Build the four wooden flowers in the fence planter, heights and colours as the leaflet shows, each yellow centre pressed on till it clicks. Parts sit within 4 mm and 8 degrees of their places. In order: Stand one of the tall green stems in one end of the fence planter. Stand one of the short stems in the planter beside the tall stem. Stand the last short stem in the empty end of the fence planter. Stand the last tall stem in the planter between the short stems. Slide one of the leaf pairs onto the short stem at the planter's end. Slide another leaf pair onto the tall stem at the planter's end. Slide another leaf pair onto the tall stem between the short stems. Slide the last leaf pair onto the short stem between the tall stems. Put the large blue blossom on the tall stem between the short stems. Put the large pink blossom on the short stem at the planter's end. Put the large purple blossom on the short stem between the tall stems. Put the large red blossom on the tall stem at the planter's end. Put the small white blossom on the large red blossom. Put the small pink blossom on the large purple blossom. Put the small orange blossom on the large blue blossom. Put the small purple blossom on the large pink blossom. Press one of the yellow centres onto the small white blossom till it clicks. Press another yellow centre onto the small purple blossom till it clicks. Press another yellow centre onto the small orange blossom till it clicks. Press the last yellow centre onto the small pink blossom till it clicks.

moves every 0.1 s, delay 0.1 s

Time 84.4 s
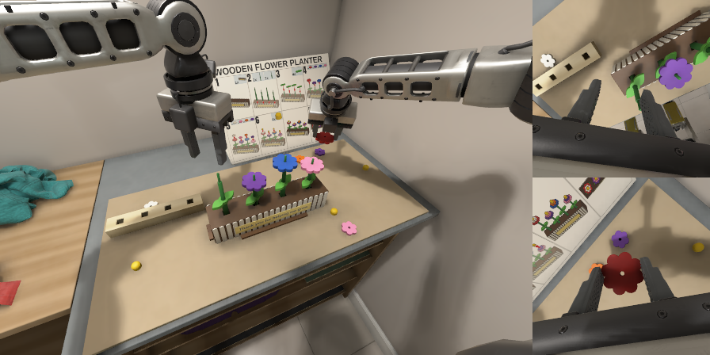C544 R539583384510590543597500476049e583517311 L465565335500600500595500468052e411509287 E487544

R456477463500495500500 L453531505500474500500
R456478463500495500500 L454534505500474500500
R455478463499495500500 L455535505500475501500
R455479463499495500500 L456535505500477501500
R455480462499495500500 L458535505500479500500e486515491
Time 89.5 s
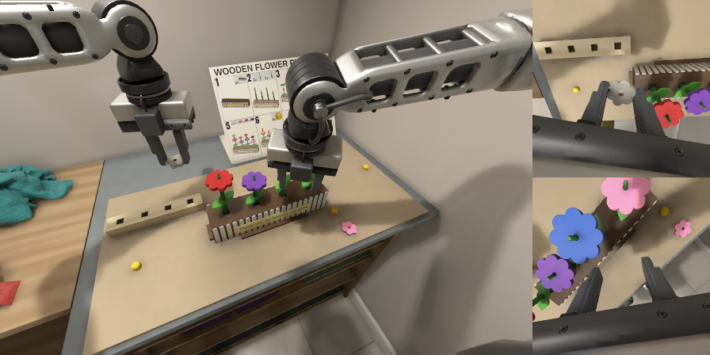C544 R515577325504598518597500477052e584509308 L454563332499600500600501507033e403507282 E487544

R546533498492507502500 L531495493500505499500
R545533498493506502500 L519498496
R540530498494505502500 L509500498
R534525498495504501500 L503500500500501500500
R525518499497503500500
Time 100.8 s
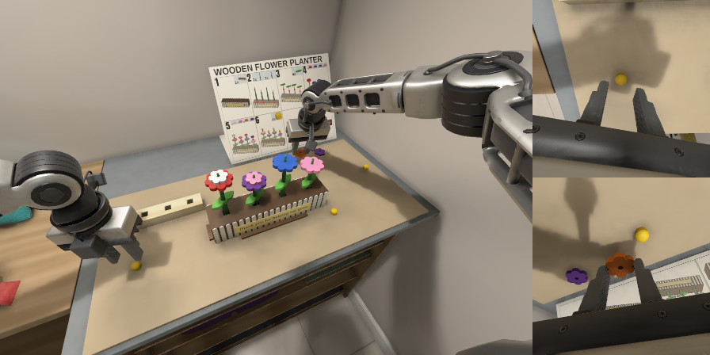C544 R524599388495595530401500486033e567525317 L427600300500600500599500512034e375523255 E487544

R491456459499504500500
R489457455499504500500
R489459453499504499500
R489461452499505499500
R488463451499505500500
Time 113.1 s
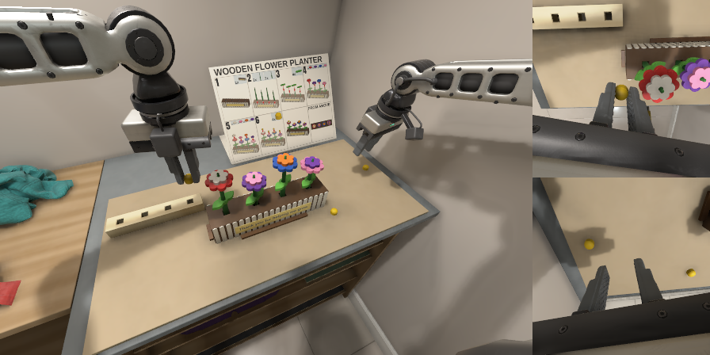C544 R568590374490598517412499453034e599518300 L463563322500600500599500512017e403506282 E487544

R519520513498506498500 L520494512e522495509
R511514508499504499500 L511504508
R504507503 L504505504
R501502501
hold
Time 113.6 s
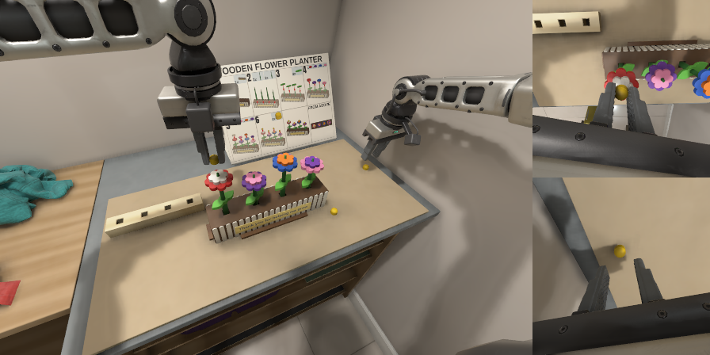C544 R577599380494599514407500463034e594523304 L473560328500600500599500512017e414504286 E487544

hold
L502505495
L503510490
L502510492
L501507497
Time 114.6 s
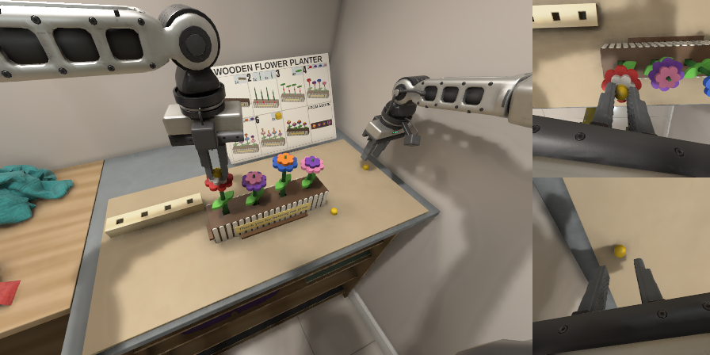C544 R577599380494599514407500463034e594523304 L473566325500600500599500512017e413506286 E487544

hold
L500503500
L500507500
L500509500
L500511500
hold
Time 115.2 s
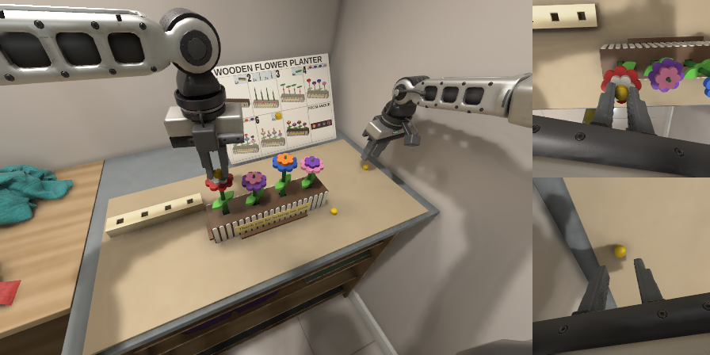C544 R577599380494599514407500463034e594523305 L474566325500600501599500512017e412507287 E487544

hold
L499505499
L499501499
L499497500
L500494500
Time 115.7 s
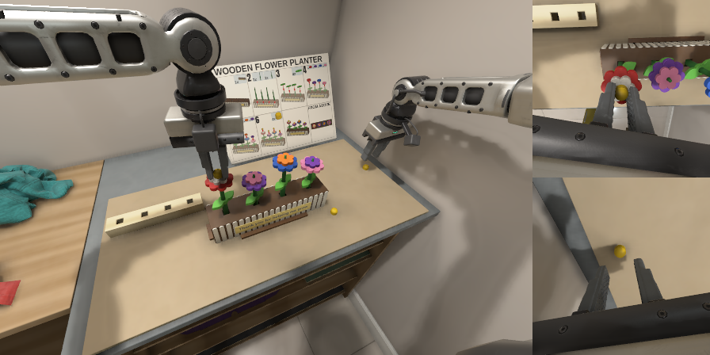C544 R577599380494599514407500463034e594523304 L474566325500600500599500512017e413507287 E487544

hold
L500498500
hold
hold
R500511500
R500521500
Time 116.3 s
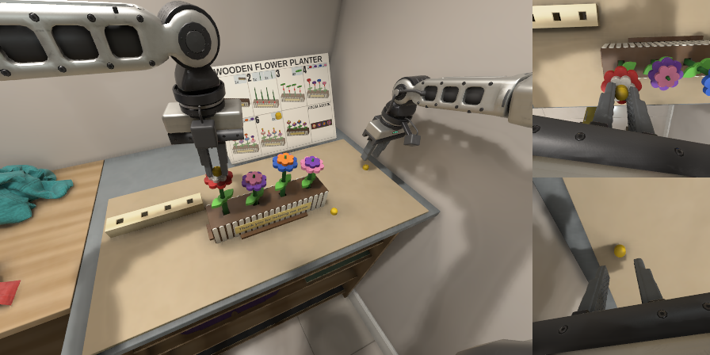C544 R577599380494599514407500463034e594523305 L473565325500600500599500512017e413506286 E487544

R500524500 L500503500
R500520500 L500506500
R500512500500500500500
R500503500500500500466 L500501500500500500510
L500500500500500500509
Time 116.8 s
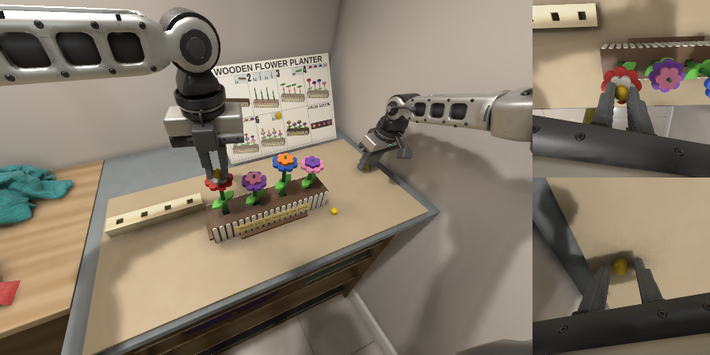C544 R577609380494599514407500463034e592528306 L473566325500600500599500512020e412507287 E487544

hold
hold
R500499500 L500499500
R499492499 L499493499
R496484496 L496486498
R487477489 L484486496e487491491
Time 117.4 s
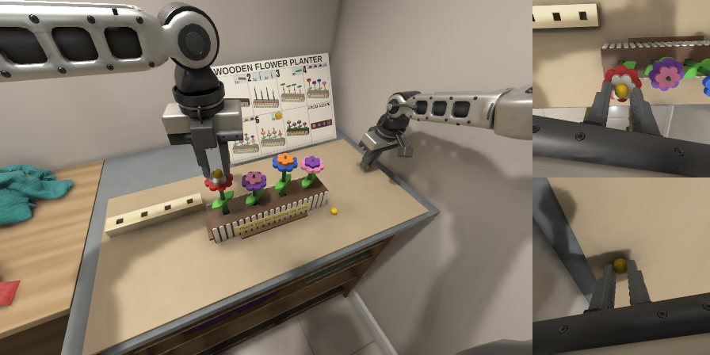C544 R577607379494599514407500463016e593527306 L473564325500600500599500512026e412506286 E487544

R477474482 L471491494e477493486
R468470476 L458499491e466500480
R464469472 L452505489e462505476
R463470471 L455509490
R462470470 L463512492
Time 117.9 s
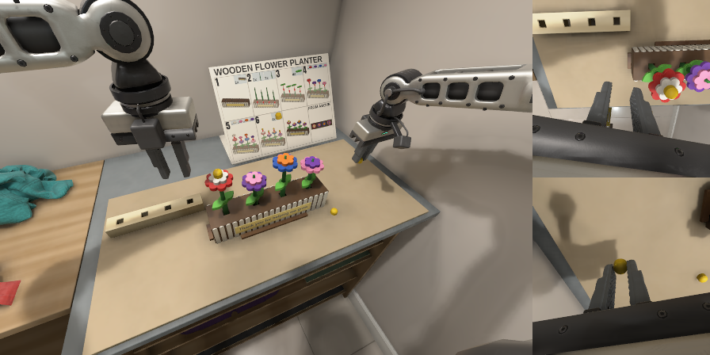C544 R562591368495599515407500463016e599518300 L454562321500600501599500512026e398505278 E487544

R461471470 L476514495
R461472470 L487512497
R461472470 L495507499
R461473470 L498503500
R465476473
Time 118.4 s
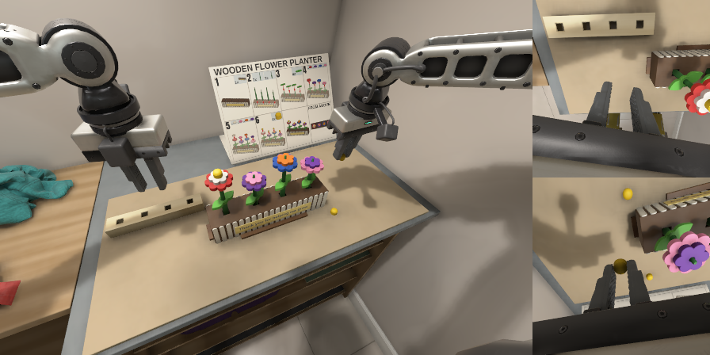C544 R540575351495599515407500463016e599510298 L444568319500600500599500512026e390509272 E487544

R471480478 L500500500
R480486484
R487491490
R493496495
hold
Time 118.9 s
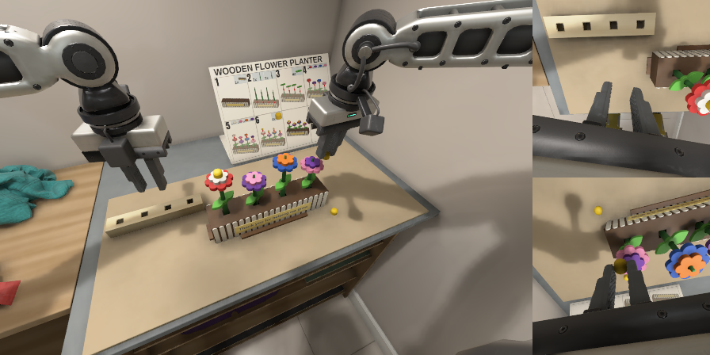C544 R528567342495599514407500463016e594504300 L444568319500600500599500512026e390509272 E487544

hold
hold
R495503505
R490505509
R488506509
R490506507
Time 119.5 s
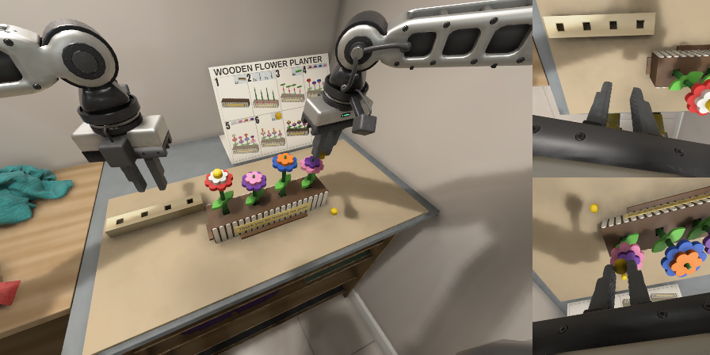C544 R526568344494599514407500463016e592504302 L444568319500600500599500512026e390509272 E487544

R495505505
R499505502
R500507500
R500507500
R500505500
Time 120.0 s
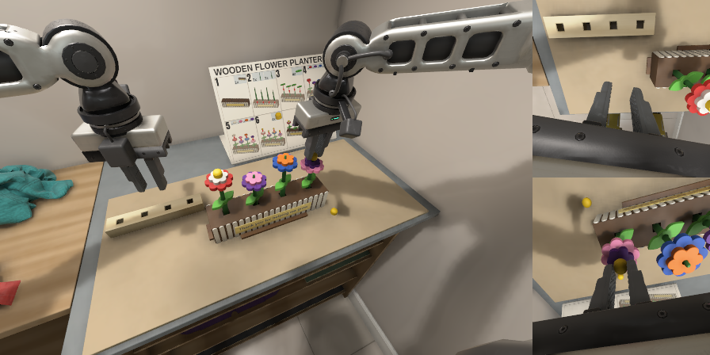C544 R523571346494599514407500463016e589505304 L444568319500600500599500512026e390509272 E487544

hold
hold
hold
R500504500
R500508500
R500510500
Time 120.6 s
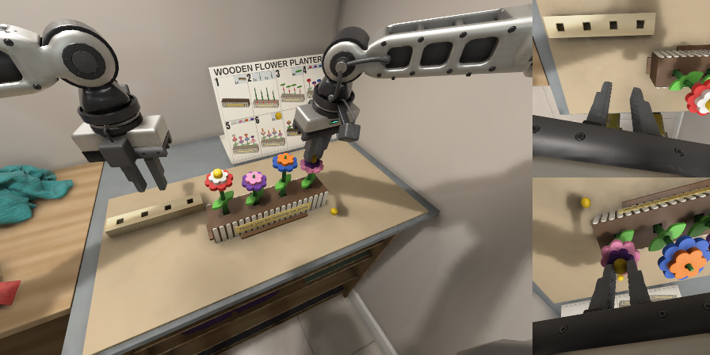C544 R523573346494599515407500463016e589506305 L444568319500600500599500512026e390509272 E487544

R501512500
R502512499
R502511499
R502507499
R502502500
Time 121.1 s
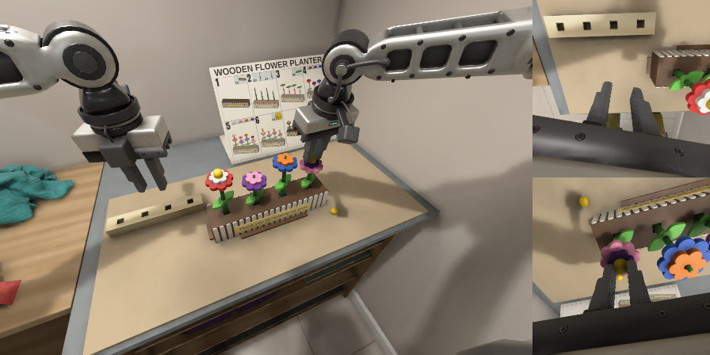C544 R523573347494599515407500463017e589506305 L444568319500600500599500512026e390509272 E487544

R501498500
R501496500
R500495500
hold
hold
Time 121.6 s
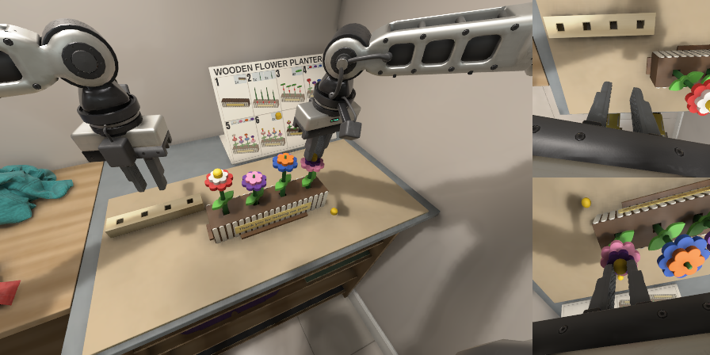C544 R523572346494599514407500463017e589506304 L444568319500600500599500512026e390509272 E487544

hold
R500503500
R500506500
hold
R500502499500500500510
R500501499500500500509
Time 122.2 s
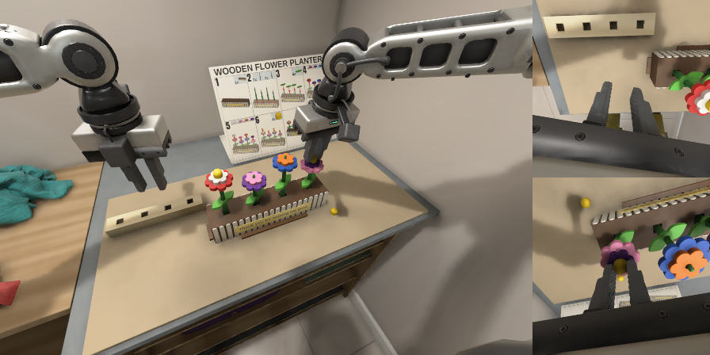C544 R523573346494599514407500463022e589506305 L444568319500600500599500512026e390509272 E487544

R501499500
R502492500
R505486498501499500500
R516487491503497501500e519496485
R527494485505495503508
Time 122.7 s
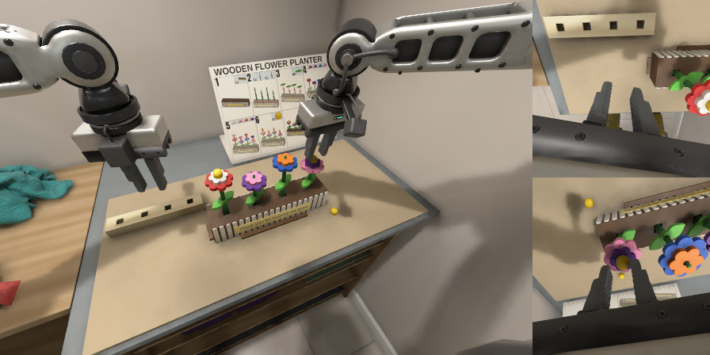C544 R525569345494599515408500462026e590505303 L444568319500600500599500512026e390509271 E487544

R533508483507493504500
R532521483508492504500
R523536488509491505500
R513548493510490506500
R506550496508491505500
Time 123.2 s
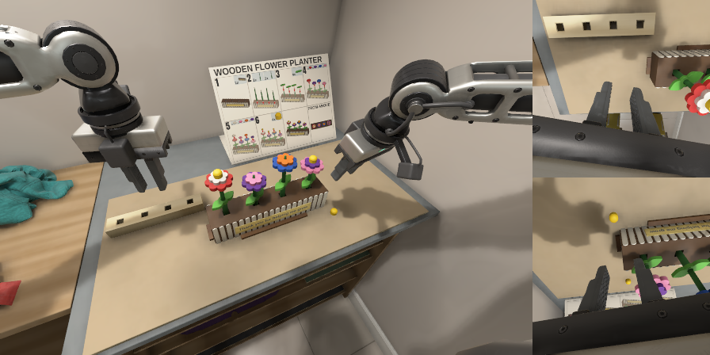C544 R540580337483594528414500449034e610515287 L444568319500600500599500512026e389509272 E487544

R502543498506493504500
R500532500505495503500
R500521500503497502500
R500510500
hold
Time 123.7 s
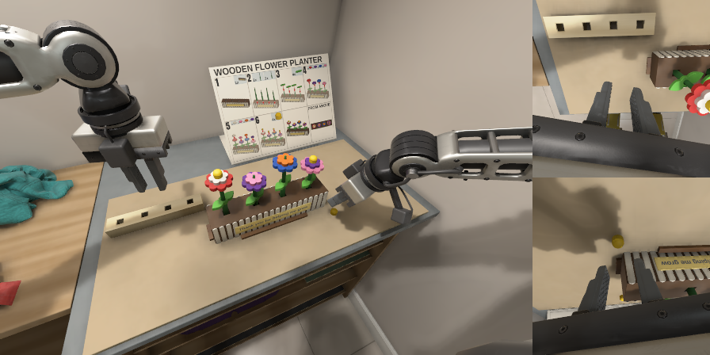C544 R541598336474590534420500440034e614524283 L444568319500600500599500512026e389509272 E487544

hold
hold
R499511500e499506503
R499521500e498510505
R500524500
R500519500
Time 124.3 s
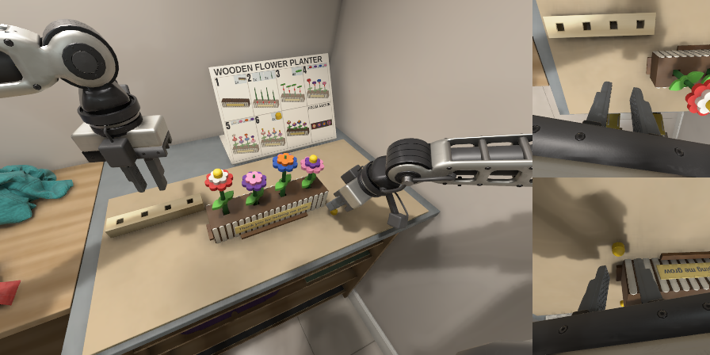C544 R541603337474590534420500440034e613526284 L444568319500600500599500512026e390509272 E487544

R500512499
R500504499500500500466
R500500500
hold
hold
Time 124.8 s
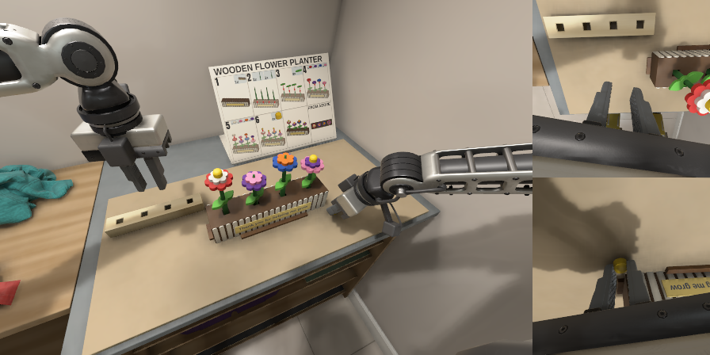C544 R541608336474590534420500440016e612528286 L444568319500600500599500512026e390509272 E487544

R500498500
R500490500
R499479500
R497465500
R493453500
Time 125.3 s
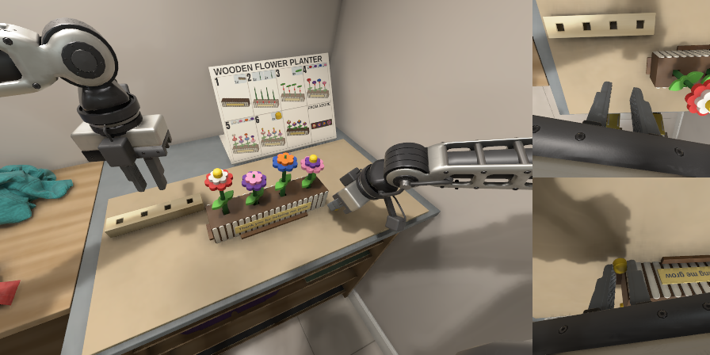C544 R540602336474590535420500440017e613527284 L444568319500600500599500512026e390509272 E487544

R485447498
R476445498e492480511
R466448498
R461452497
R461459496
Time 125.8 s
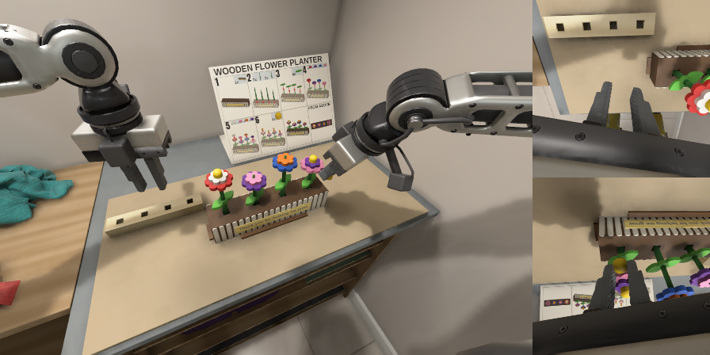C544 R528573336474590535420500440017e610518288 L444568319500600500599500512026e390509272 E487544

R465466497
R474476498
R483484499
R492493499
R498498500
